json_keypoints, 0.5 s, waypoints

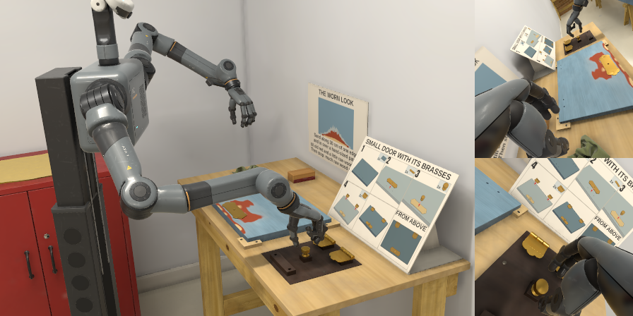R 625 -272 70, 0 0 -100, 92 39 0, 42, tips 17 17 124, 26 76 124, 6 76 124, -13 40 67. L 429 392 246, -6 -5 -100, -69 73 0, 41, tips 17 -18 123, 26 -75 125, 6 -75 125, -15 -75 121. Camera 498 -1639 803, -4 94 -33, 100 2 -5
{"right": {"points": [624.2, -271.8, 189.7, 596.0, -284.2, 69.6, 653.4, -259.6, 69.8], "thumb": [17.0, 17.1, 123.8], "index": [26.2, 76.0, 124.4], "middle": [5.6, 76.0, 124.4], "ring": [-13.1, 40.4, 66.8]}, "left": {"points": [436.4, 397.8, 365.3, 408.4, 413.7, 245.8, 450.0, 369.7, 245.5], "thumb": [17.0, -18.2, 123.4], "index": [26.1, -75.1, 124.6], "middle": [5.6, -75.4, 124.6], "ring": [-15.1, -75.0, 121.2]}}

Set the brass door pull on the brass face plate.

{"right": {"points": [622.7, -266.9, 162.9, 594.6, -279.2, 42.8, 651.8, -254.8, 43.0], "thumb": [17.1, 17.1, 123.9], "index": [26.2, 75.5, 124.5], "middle": [5.6, 75.4, 124.2], "ring": [-13.1, 40.4, 67.3]}, "left": {"points": [436.7, 397.5, 365.0, 408.6, 413.4, 245.5, 450.2, 369.5, 245.2], "thumb": [16.9, -18.3, 123.5], "index": [25.8, -75.1, 124.6], "middle": [5.6, -75.3, 124.6], "ring": [-15.3, -74.8, 121.1]}}
